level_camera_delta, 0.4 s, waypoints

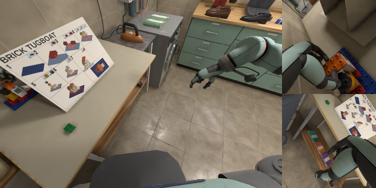R 262 369 311, 0 100 0, -100 0 7, 32, tips 12 9 104, 13 69 105, 5 37 62. L -637 405 341, 3 99 -14, -44 -12 -89, 17, tips 14 -18 91, 14 -57 92, 5 -38 53. Base. Camera 1393, 1 81 59, 100 -1 0

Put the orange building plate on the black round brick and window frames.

R501501501500500500501t500498500i500499500m500500500 L502503501500500500485t500497498i501507497m500500500 B500501500
